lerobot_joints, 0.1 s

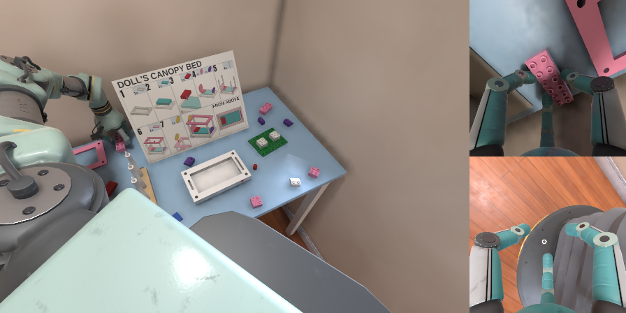R joints -9 14 -50 30 -142 49 94, -93 -237 426, -54 11 -84, 23 97 -1, 60, tips 0 -38 147, 33 19 147, -33 19 147. L joints 73 78 -123 53 -73 58 97, 299 722 806, 0 0 -100, -84 54 0, 38, tips 0 30 146, 22 -13 145, -22 -14 146. Torso joints 434. Base. Head 34 54. Camera 83 44 1460, 49 33 -81, 56 -83 0
{"right_j1.pos": -8.9, "right_j2.pos": 14.3, "right_j3.pos": -49.8, "right_j4.pos": 29.8, "right_j5.pos": -141.9, "right_j6.pos": 49.3, "right_j7.pos": 94.0, "right_grip.pos": 42, "right_thumb_x.pos": 0.0, "right_thumb_y.pos": -37.6, "right_thumb_z.pos": 146.8, "right_index_x.pos": 33.0, "right_index_y.pos": 19.0, "right_index_z.pos": 146.8, "right_middle_x.pos": -33.0, "right_middle_y.pos": 19.0, "right_middle_z.pos": 146.8, "left_j1.pos": 72.7, "left_j2.pos": 77.7, "left_j3.pos": -123.1, "left_j4.pos": 53.0, "left_j5.pos": -73.3, "left_j6.pos": 57.8, "left_j7.pos": 96.6, "left_grip.pos": 27, "left_thumb_x.pos": 0.0, "left_thumb_y.pos": 29.7, "left_thumb_z.pos": 146.3, "left_index_x.pos": 21.7, "left_index_y.pos": -13.5, "left_index_z.pos": 145.3, "left_middle_x.pos": -22.1, "left_middle_y.pos": -13.7, "left_middle_z.pos": 145.6, "t1.pos": 433.7, "forward.pos": 0.0, "left.pos": 0.0, "turn_left.pos": 0.0, "pan.pos": 34.0, "tilt.pos": 53.8}

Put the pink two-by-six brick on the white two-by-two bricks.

{"right_j1.pos": -8.9, "right_j2.pos": 14.3, "right_j3.pos": -49.8, "right_j4.pos": 29.7, "right_j5.pos": -141.8, "right_j6.pos": 49.2, "right_j7.pos": 94.0, "right_grip.pos": 42, "right_thumb_x.pos": 0.0, "right_thumb_y.pos": -38.1, "right_thumb_z.pos": 146.7, "right_index_x.pos": 33.1, "right_index_y.pos": 18.6, "right_index_z.pos": 146.9, "right_middle_x.pos": -33.1, "right_middle_y.pos": 18.6, "right_middle_z.pos": 146.9, "left_j1.pos": 86.1, "left_j2.pos": 84.4, "left_j3.pos": -122.5, "left_j4.pos": 61.3, "left_j5.pos": -90.1, "left_j6.pos": 68.7, "left_j7.pos": 97.6, "left_grip.pos": 17, "left_thumb_x.pos": 0.0, "left_thumb_y.pos": 22.8, "left_thumb_z.pos": 144.5, "left_index_x.pos": 21.7, "left_index_y.pos": -8.5, "left_index_z.pos": 144.4, "left_middle_x.pos": -21.6, "left_middle_y.pos": -10.0, "left_middle_z.pos": 144.8, "t1.pos": 433.8, "forward.pos": 0.1, "left.pos": 0.0, "turn_left.pos": 0.0, "pan.pos": 34.0, "tilt.pos": 53.8}
